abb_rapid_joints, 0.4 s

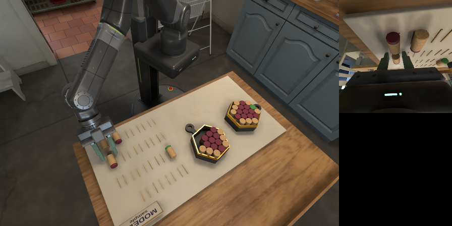R joints 76 56 63 41 48 -82, 277 -637 30, 54 -18 -82, 32 95 0, 36. Torso joints 472. Base. Camera 565 -695 632, -32 45 -83, 77 63 4
MoveAbsJ [76.0,56.4,62.9,40.6,47.7,-81.9], vmax, fine, tool0;
g_MoveTo 36.3;
Set_torso [472.2];
Set_base [0.0,0.0,0.0];

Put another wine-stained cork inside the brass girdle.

g_MoveTo 0.3;
